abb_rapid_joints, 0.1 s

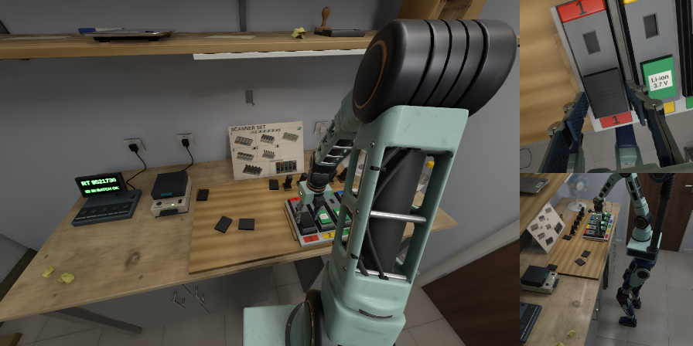R joints 13 21 0 126 -1 33 -19, 401 -82 100, 0 -1 -100, 14 -99 1, 59. Torso joints 419. Base. Camera 4 130 703, 74 -4 -67, -5 -100 0
MoveAbsJ [12.5,21.4,0.4,126.2,-1.1,32.5,-19.0], vmax, fine, tool0;
g_MoveTo 59.2;
Set_torso [419.4];
Set_base [0.0,0.0,0.0];

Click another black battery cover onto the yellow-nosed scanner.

MoveAbsJ [10.9,19.3,0.7,125.1,-1.2,35.6,-17.1], vmax, fine, tool0;
g_MoveTo 64.2;
Set_base [0.1,0.0,0.0];
